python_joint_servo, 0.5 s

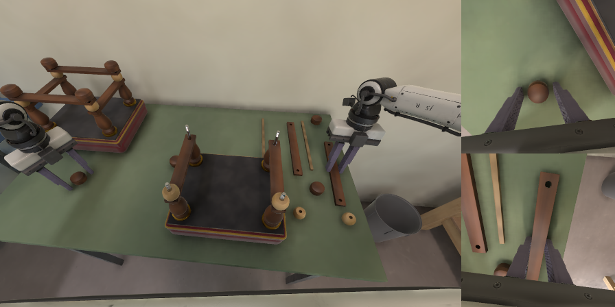R joints 80 48 -100 71 -84 82 -147, 485 -355 16, -20 4 -98, -19 -98 0, 27. L joints 87 66 -110 79 -86 67 -112, 468 474 16, 0 0 -100, 82 -57 0, 60. Torso joints 378. Base. Camera 145 -2 540, 62 -2 -79, -3 -100 0
right.servo_j([1.401, 0.841, -1.737, 1.233, -1.463, 1.432, -2.571])
right.gripper.move(0.027)
left.servo_j([1.526, 1.149, -1.928, 1.381, -1.508, 1.178, -1.951])
left.gripper.move(0.060)
torso.move(0.378)
base.move(0.000, 0.000, 0.000)

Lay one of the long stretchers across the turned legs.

right.servo_j([1.535, 0.931, -1.684, 1.500, -1.436, 1.546, -2.243])
right.gripper.move(0.000)
